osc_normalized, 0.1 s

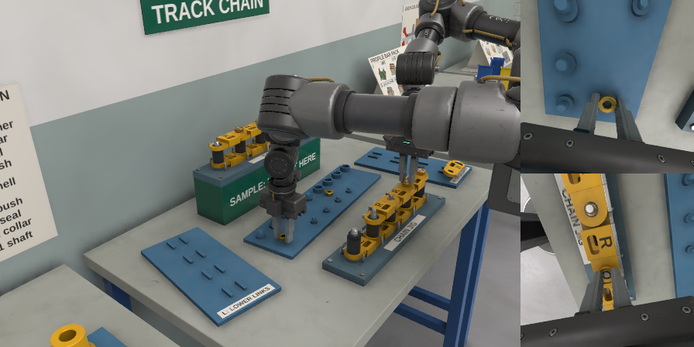R 393 -144 125, 0 0 -100, 100 -3 0, 14. L 583 152 31, 0 0 -100, -100 2 0, 25. Base. Camera -21 951 667, 58 -70 -42, -78 -63 -4

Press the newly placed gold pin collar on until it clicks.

[0.015, -0.042, 0.050, 0.000, -0.015, 0.000, 0.75, -0.047, -0.053, 0.082, 0.000, 0.000, 0.000, 0.99, 0.000, 0.000, 0.000]
